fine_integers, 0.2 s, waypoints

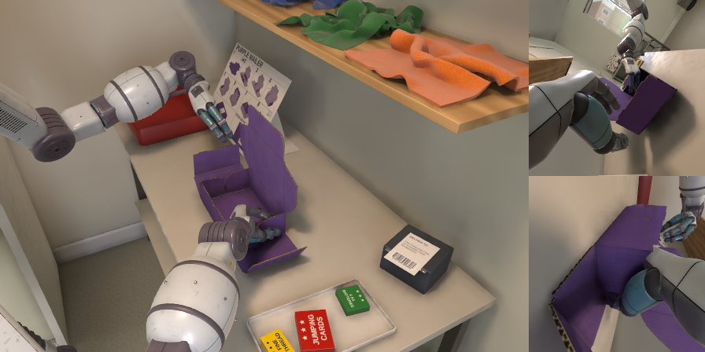R 648 25 30, 84 1 -54, 0 100 2, 0, tips 22 48 153, 35 65 154, 7 65 153. L 653 354 145, 38 -45 -81, 22 89 -39, 53, tips 21 -21 153, 29 -94 154, 6 -94 154. Base. Camera 264 -706 779, 36 73 -58, 89 -45 -1
64835,2470,3007,78,21378,225,0,2214,4753,15315,3500,6464,15417,662,6488,15314,65316,35416,14481,1796,26360,-6142,5304,2089,-2066,15309,2948,-9384,15426,625,-9436,15436,0,0,0

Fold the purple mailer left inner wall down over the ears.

64671,2234,1586,-67,21218,77,0,2540,7807,13993,2916,4660,14539,681,5785,14942,65771,38767,13183,2051,26207,-7120,5652,2096,-1966,15310,2936,-9576,15434,628,-9643,15462,-6,0,0
